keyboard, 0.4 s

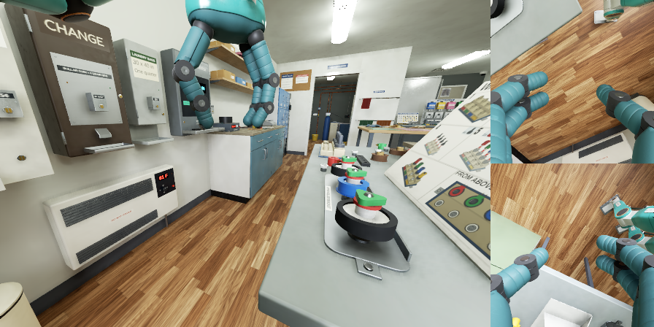R 397 -46 -281, 0 100 0, -99 0 -15, 49, tips 0 -34 146, 12 33 147, -12 33 147. L -18 0 221, 1 100 -1, -87 1 -50, 50, tips 0 34 146, 12 -33 147, -12 -32 146. Base. Camera 185, 0 28 96, 100 0 0

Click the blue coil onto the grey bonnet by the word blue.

B 30 -65 11.4
